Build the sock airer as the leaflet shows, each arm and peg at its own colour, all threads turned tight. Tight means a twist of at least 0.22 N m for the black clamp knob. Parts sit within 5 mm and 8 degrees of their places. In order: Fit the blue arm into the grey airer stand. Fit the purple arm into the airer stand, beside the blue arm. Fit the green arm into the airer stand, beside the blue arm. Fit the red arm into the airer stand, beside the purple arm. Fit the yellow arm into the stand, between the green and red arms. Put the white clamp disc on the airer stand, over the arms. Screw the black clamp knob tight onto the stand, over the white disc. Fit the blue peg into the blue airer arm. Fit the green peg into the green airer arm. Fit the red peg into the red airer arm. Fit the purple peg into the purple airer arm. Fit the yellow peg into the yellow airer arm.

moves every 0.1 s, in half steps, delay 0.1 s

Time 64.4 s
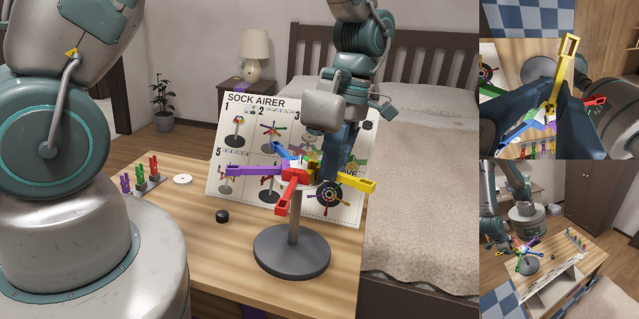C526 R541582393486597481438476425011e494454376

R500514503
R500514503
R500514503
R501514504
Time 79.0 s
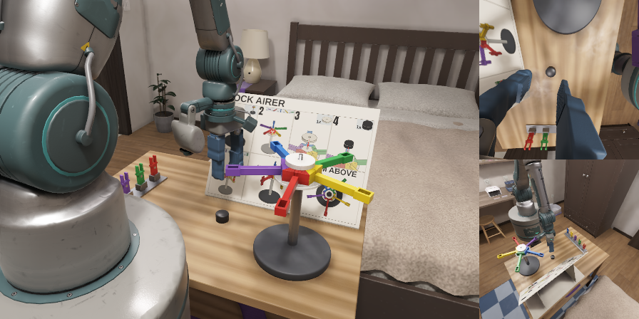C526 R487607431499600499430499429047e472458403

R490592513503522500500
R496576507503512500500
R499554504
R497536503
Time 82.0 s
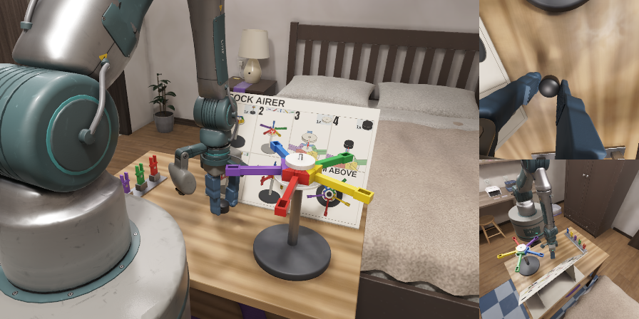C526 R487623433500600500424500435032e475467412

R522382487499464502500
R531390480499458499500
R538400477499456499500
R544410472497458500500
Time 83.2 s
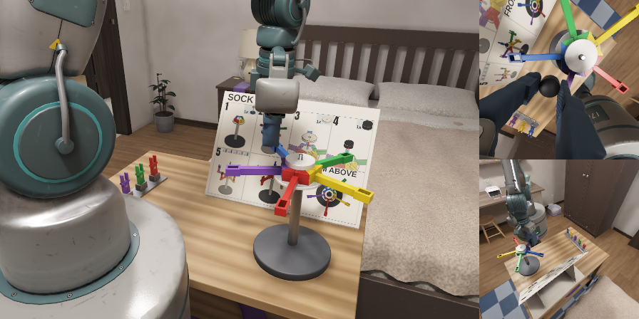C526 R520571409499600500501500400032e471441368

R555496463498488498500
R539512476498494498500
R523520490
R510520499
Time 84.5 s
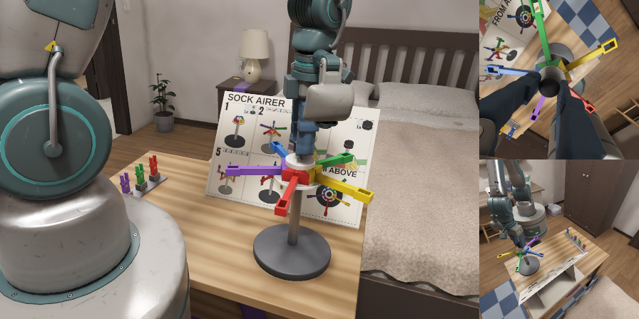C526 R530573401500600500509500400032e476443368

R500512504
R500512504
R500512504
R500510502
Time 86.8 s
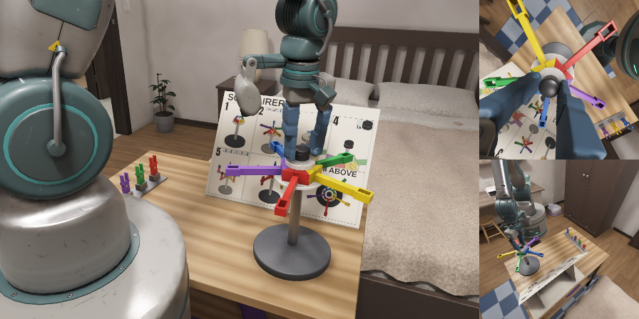C526 R526576405500600500400500502032e476444371

R507504521502618502500
R511504519501618502500
R515504517501620502500
R516504515501620501500
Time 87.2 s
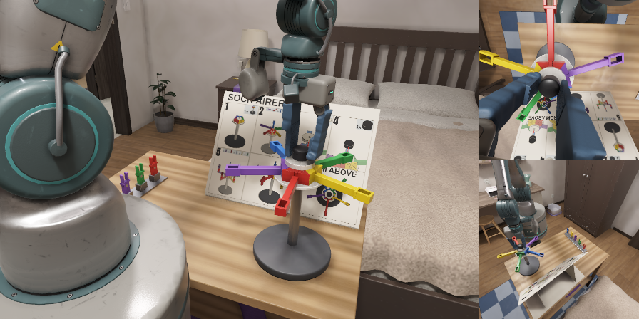C526 R527576408500600500434500575032e477445372

R518504510502620501500
R518504508500620500500
R520504504500620500500
R518504500500618500500
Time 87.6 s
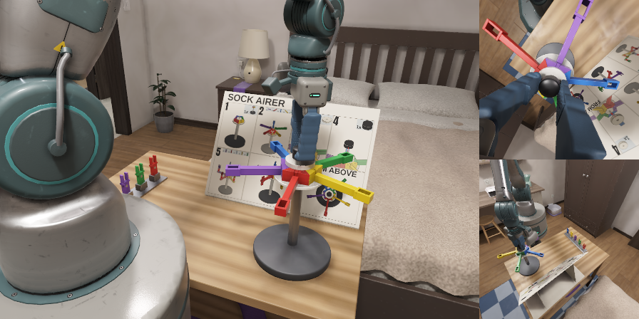C526 R530576409500600500513500599032e479446373

R517504496500618500500
R514502493499620498500
R513502490499620498500
R509502489498620499500
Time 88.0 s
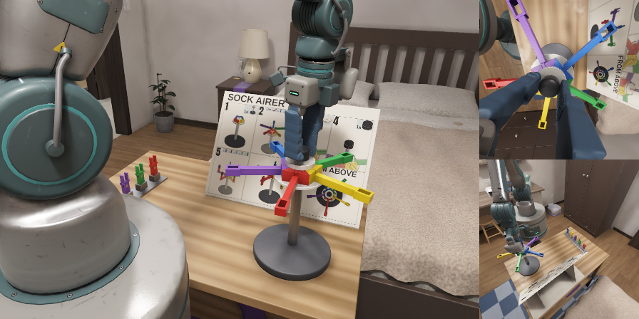C526 R533576407501600501582499557032e481446372

R505504487497620501500
R502504486498620501500
R497504488498620502500
R494504489498612502500
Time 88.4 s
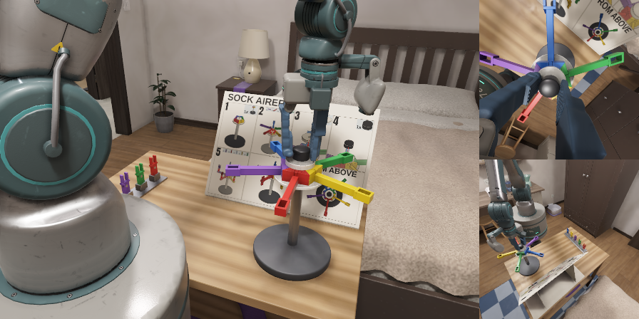C526 R534576404501600500597499477032e480445371

R496504495499574503500
hold
hold
R501502504500500500500
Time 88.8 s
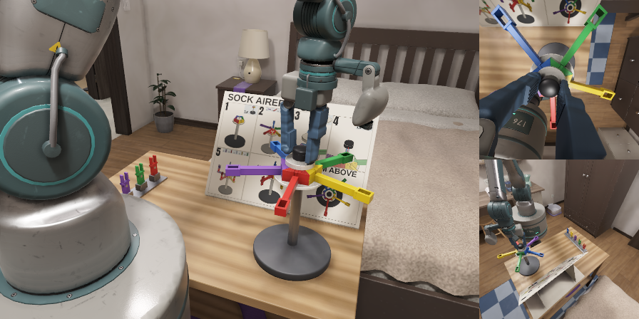C526 R533576402500600500579500438032e480445370

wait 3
R502502503500500500510
R502502503500500500507
hold
hold
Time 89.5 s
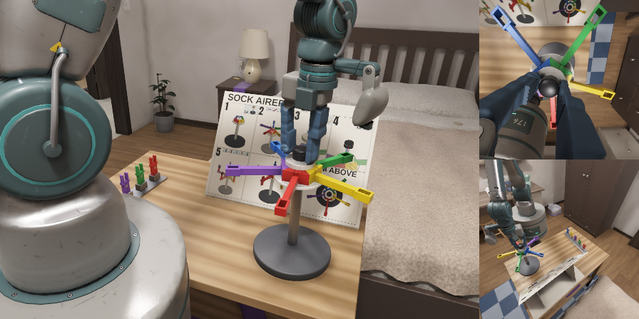C526 R533576402500600500578499438041e480445370

R502502506500474500500
R508498514501426502500
R509496520501390502500
R507498523500376500500
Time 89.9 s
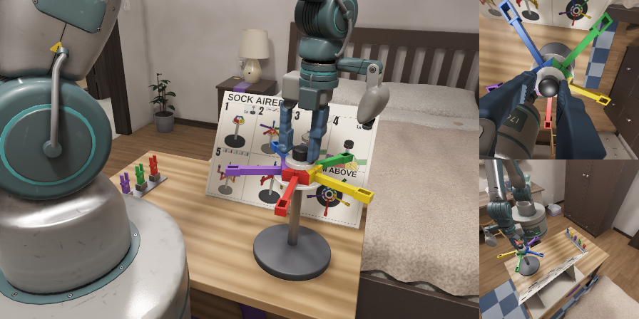C526 R534576403500600500594500466039e481445371

R499502523500374500500
R495504522502372500500
R492504521502374500500
R487502518503374499500
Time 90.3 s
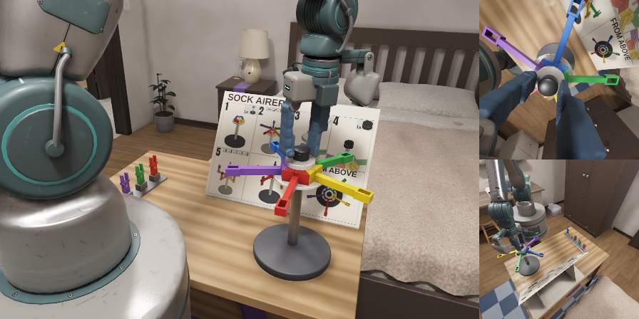C526 R534575407500600500586500552039e481446373

R484502515501374498500
R481502511500374500500
R481504507500374500500
R482504503500374500500
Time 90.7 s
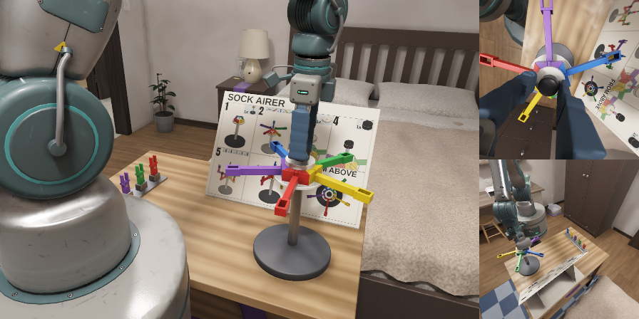C526 R530575410500600500514500599039e479445373

R482502499500374500500
R483502495500374500500
R484502491500374500500
R488504486500374500500
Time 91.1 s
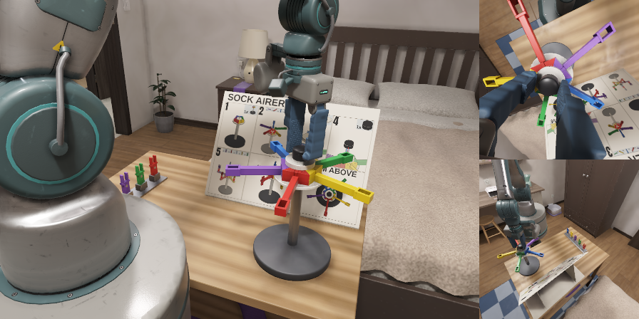C526 R527575408501600500432500574039e476444372

R492502485498376501500
R496502484498376501500
R502502485500374500500
R505504484500374500500
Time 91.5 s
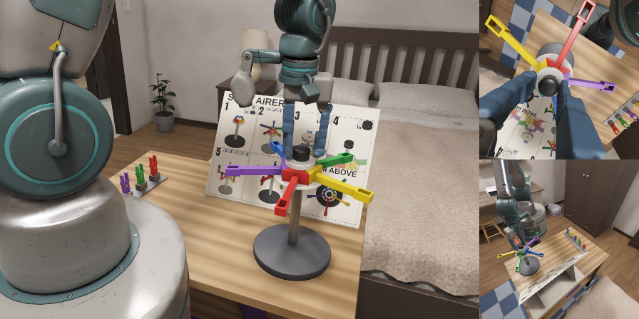C526 R525575405500600500400500495039e475443370

R509504485500374500500
R513502488500374500500
R516502491500374500500
R519502494500374500500
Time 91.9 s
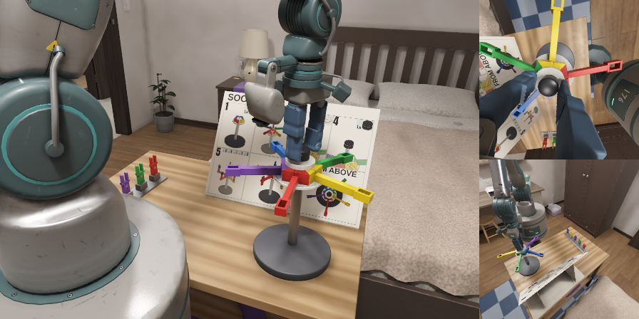C526 R527575401500600501441500419039e476443368

R519504501499374498500
R521502506499374498500
R515502509500400498488
R507502507500448500500
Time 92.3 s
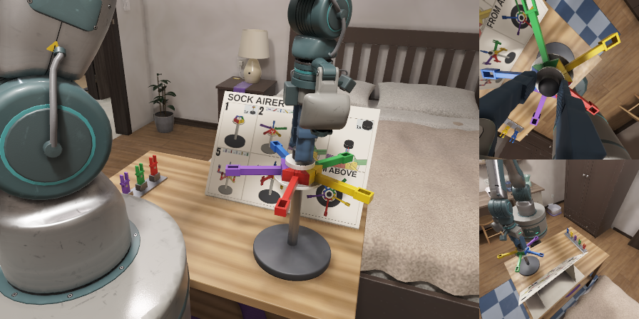C526 R531575401500600500525500403039e478444369

hold
hold
hold
hold
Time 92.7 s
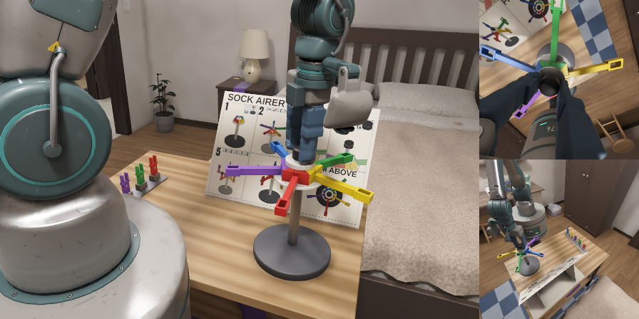C526 R531575401500600500537500407033e478444369

R502502505500500500494
hold
R499502504500524500500
R493504502500568500500
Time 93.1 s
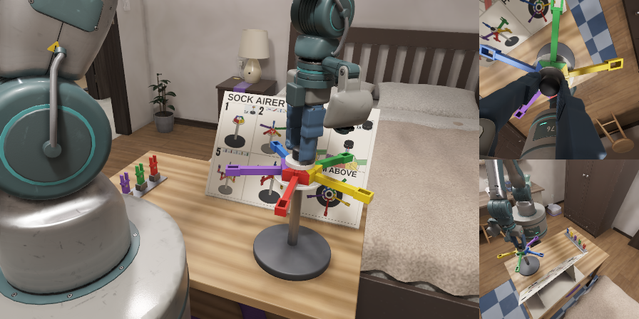C526 R531575401500600500536500407032e478444369

R489504502500604500500
R485504505500616500500
R486504508500618500500
R486504511500618500500
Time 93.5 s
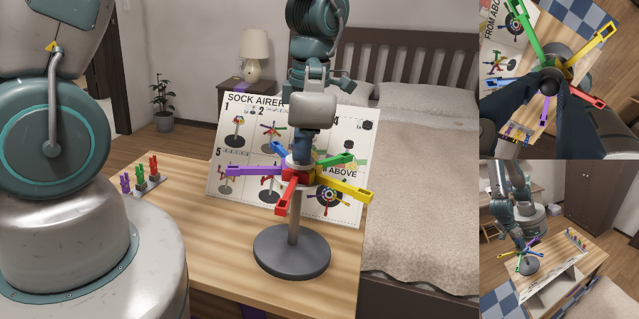C526 R528575401500600500468500405032e476443369

R489504514501618502500
R492504516500618503500
R494504519500618503500
R498504520499618502500
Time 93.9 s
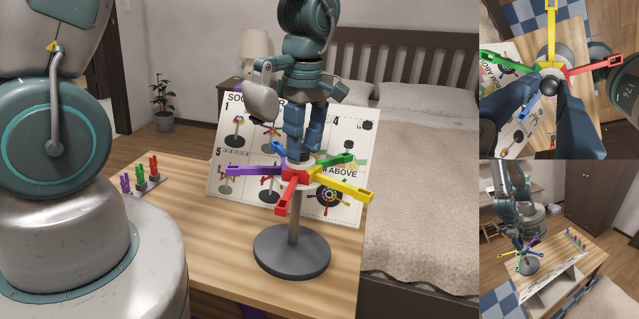C526 R526575403500600500409500459032e476443370

R500504519499618502500
R504504521500618502500
R506504519500616502500
R510504518500616500500
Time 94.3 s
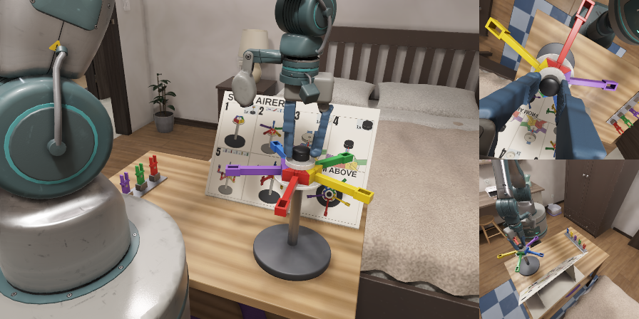C526 R526575407500600500408500540032e476444371

R513504515500618500500
R515504514500618500500
R516504509500616500500
R517504506500616500500
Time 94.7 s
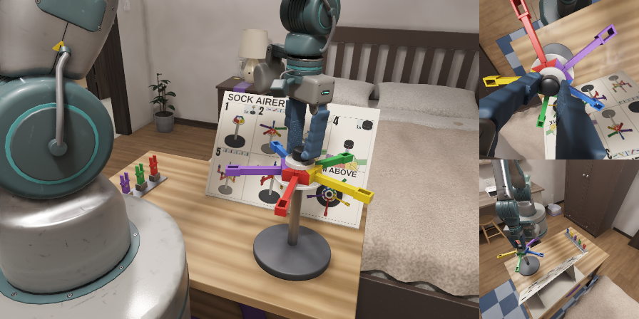C526 R528575409500600500467500594032e478445373

R518504504500616500500
R516504500500616498500
R516504497498616498500
R515504494497618499500
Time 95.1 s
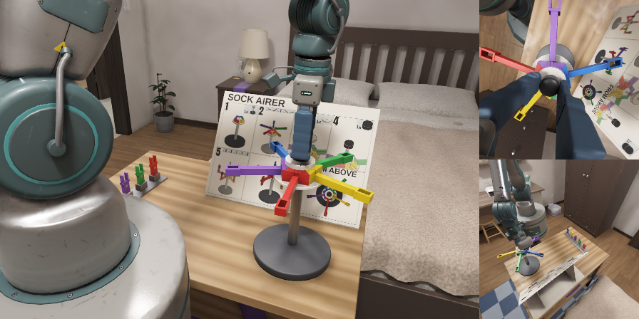C526 R532575409500600500546500589032e480446373

R512504492497618499500
R510504490497616500500
R506504490497616501500
R502504488497616501500
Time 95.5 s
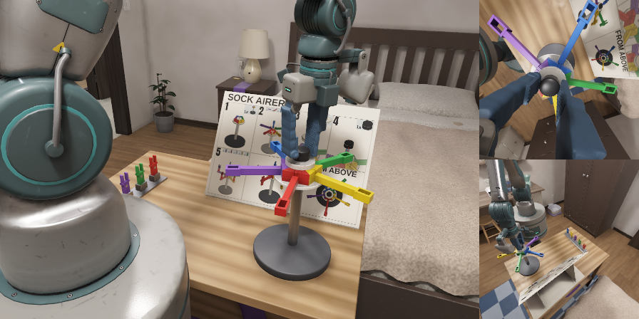C526 R534576406500600501596500526032e481446372

R500504488498618500500
R496504488498618500500
R496504493498592500500
R497504499498548501500
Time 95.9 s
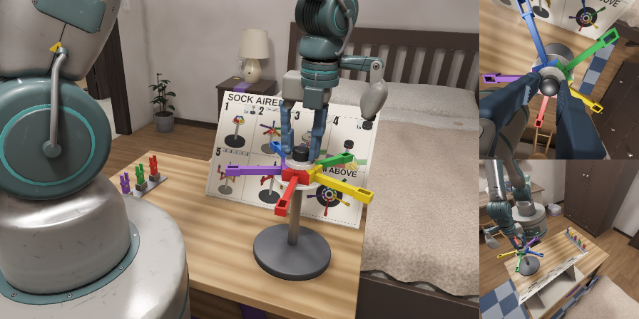C526 R533576403501600501585500448032e480445370

hold
hold
hold
R498504504500500500500
hold
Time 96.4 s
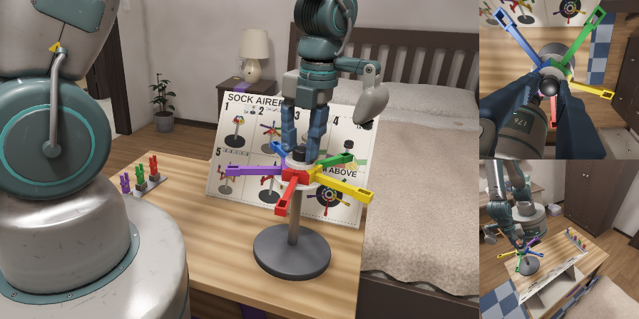C526 R533576402500600500578500438032e479445370

hold
hold
R499504506500498500510
R499504506500498500507
hold
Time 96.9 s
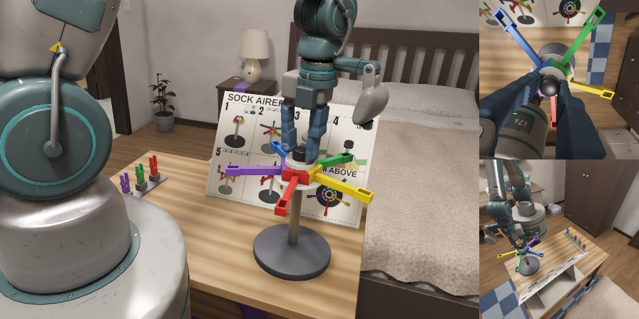C526 R533576402500600500578500438033e479445370

hold
R498504504
hold
R501502507500480500500
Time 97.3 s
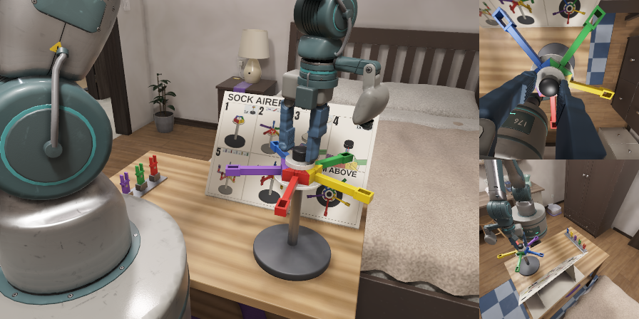C526 R533576402501600500578500438039e479445370

R507502512498436501500
R510504520501394502500
R508504523501374502500
R502504522500372500500
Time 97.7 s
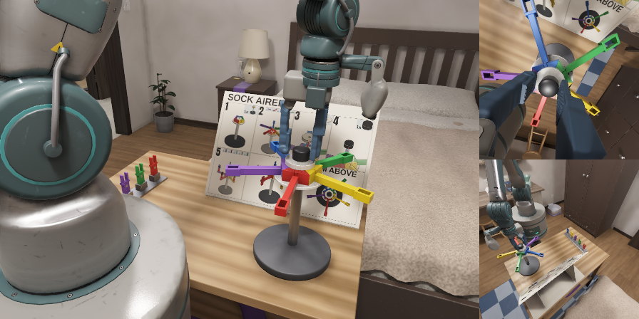C526 R534576405500600500600500494039e481446371

R495502522500374500500
R493502521502374500500
R488502519502374501500
R485502514503374499500
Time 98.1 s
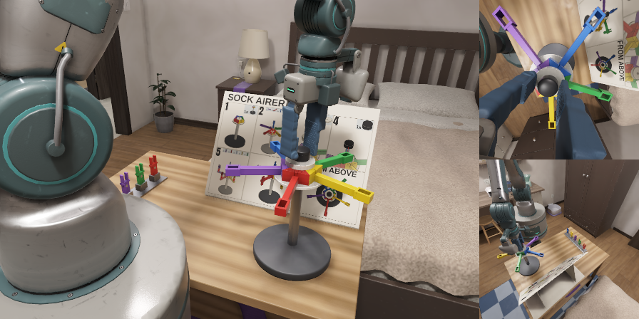C526 R533576408500600500568500574039e481446373

R482502513501374499500
R482502508500376500500
R480504504500376500500
R482504499500374502500
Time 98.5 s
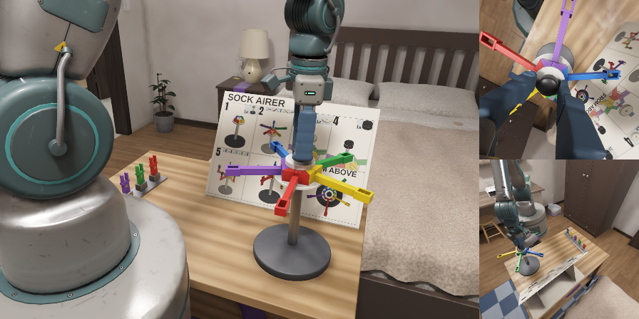C526 R529576410500600500486500599039e478445373

R482502496500374502500
R484502492500374500500
R487502487502374501500
R492502486501374501500
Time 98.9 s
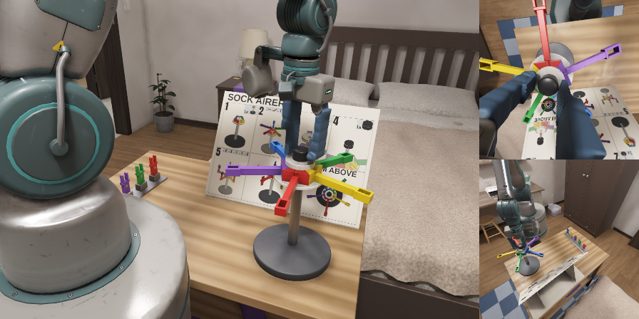C526 R526576407500600500414500552039e476444371

R497504483500374500500
R499504484500374500500
R504502483500376500500
R508502487500376500500
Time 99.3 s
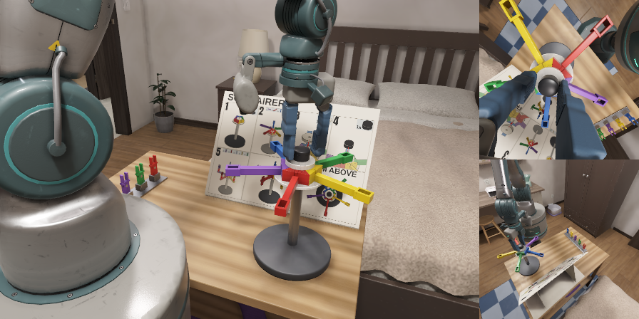C526 R525576403500600500406500467039e476443369

R513502488500374500500
R515504491500374500500
R518504493501374499500
R519504500502374499500
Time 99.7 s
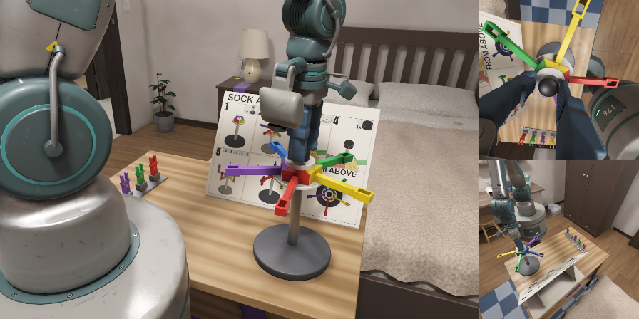C526 R528576401499600500466500406039e477443369

R519500506499374498500
R517502508500392498488
R509502507500438500500
hold
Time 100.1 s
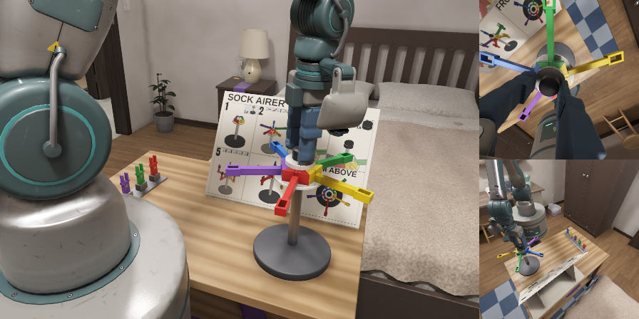C526 R531576401499600500536500407033e479444369

R502502505500498500500
hold
R502502505501500498494
R499502504500518500500
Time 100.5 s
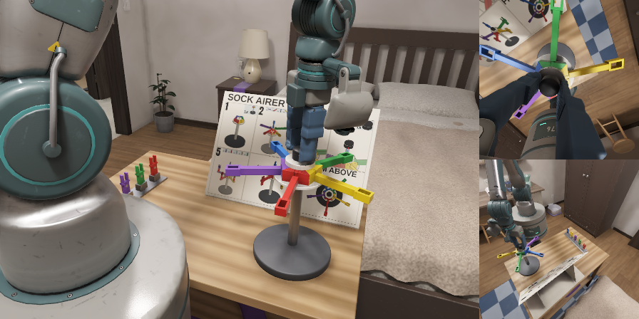C526 R531576401500600500537500407032e479444369

R492502503500560500500
R488502504500598500500
R485502505498616500500
R486502510498618500500
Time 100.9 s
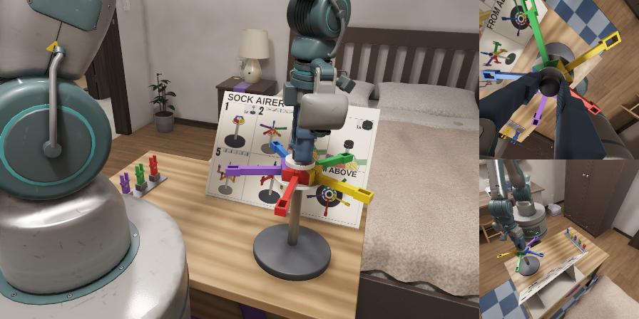C526 R529576401500600500481500402032e477443369

R486502513498618502500
R489502515499618503500
R490502517499618503500
R493504519499618501500
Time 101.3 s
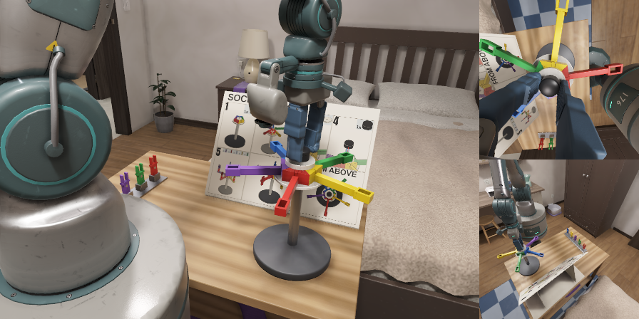C526 R526576403500600500415500447032e476443369

R496504521499618502500
R499504521499618502500
R503504521500618502500
R505504520500618500500
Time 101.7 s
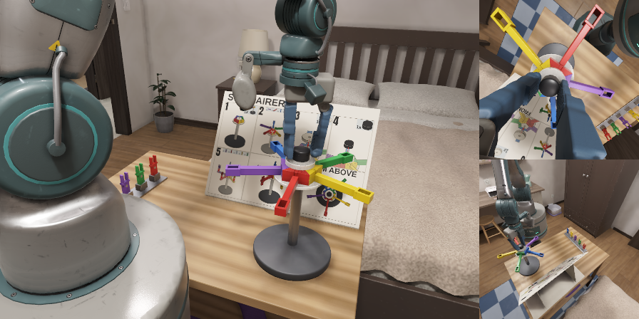C526 R526576406500600499403500526032e476444371

R510504520500618500500
R514504518500618500500
R514504514500616500500
R517504511501616498500
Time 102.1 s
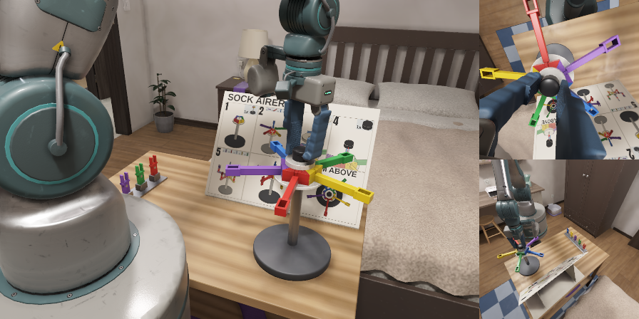C526 R528576409499600500454500589032e478445373

R518504509501618498500
R517504505498618499500
R518504501498616500500
R516504498498616498500
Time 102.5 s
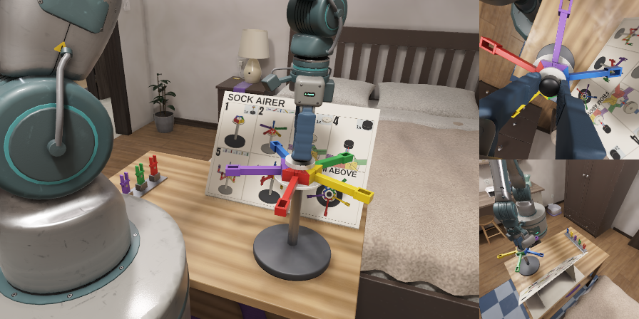C526 R531576409499600500533500594032e480446373

R515504495497618499500
R512504493497618499500
R510504490497616500500
R507504490497616501500
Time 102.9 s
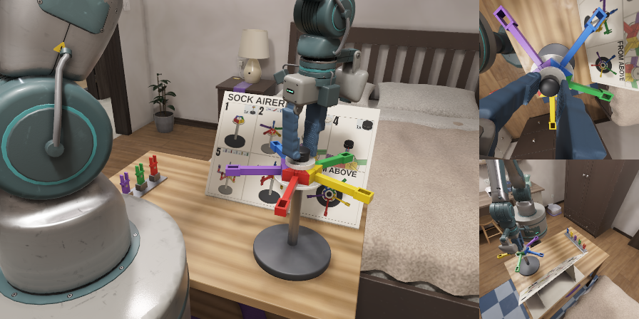C526 R533576407500600501592500540032e481446372

R503504488497618501500
R500504488498618502500
R496504488498618502500
R496504491498600500500
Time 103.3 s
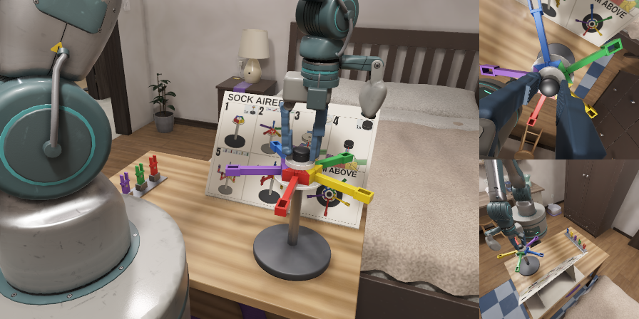C526 R533576403500600501591500459032e480445371

R497504497498558501500
hold
hold
R498504504500500500500
